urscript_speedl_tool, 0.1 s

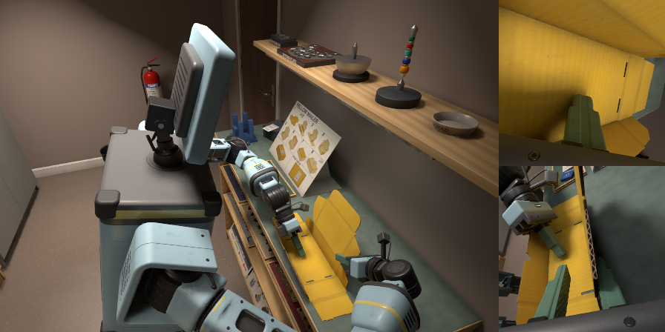R 263 746 619, -37 52 77, 93 26 27, 30. L 151 831 711, 38 73 -57, 13 -65 -75, 0. Base. Camera 848, -2 55 83, 100 3 0

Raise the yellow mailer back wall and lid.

speedl(in_tool([-0.014, 0.042, -0.161, -0.39, -0.72, -0.35]), a=5) # right
rq_move(186) # right
speedl(in_tool([0.000, 0.000, 0.000, 0.00, 0.00, 0.00]), a=5) # left
rq_move(255) # left
set_base([0.000, 0.000, 0.00])
